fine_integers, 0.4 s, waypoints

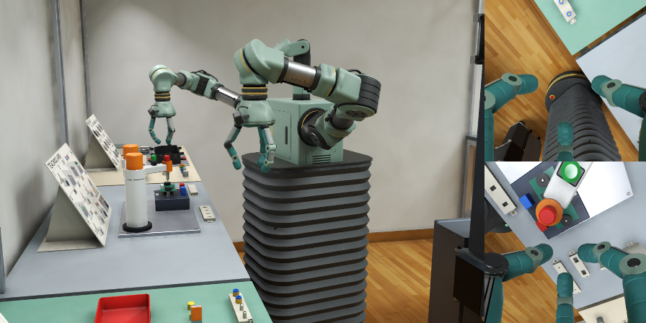R 443 -314 247, -2 1 -100, 34 -94 -1, 30, tips 0 -23 146, 20 12 146, -20 11 146. L 419 520 298, 0 0 -100, 96 -27 0, 62, tips 0 38 146, 34 -19 147, -34 -19 147. Base. Camera 874 1616 522, -36 -92 -18, -93 36 -1
44336,-31365,24714,-30846,-5329,283,2997,0,-2309,14642,1991,1173,14638,-1981,1119,14642,41864,51990,29816,25036,18953,3,6185,0,3846,14619,3428,-1950,14681,-3372,-1933,14660,0,0,0

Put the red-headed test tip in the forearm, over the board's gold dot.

43005,-41074,31142,-30911,-5400,157,2994,0,-2254,14641,1949,1193,14632,-1928,1044,14637,41852,51899,29866,25136,18889,-11,6145,0,3844,14612,3460,-1948,14607,-3369,-1880,14652,4,2,-4
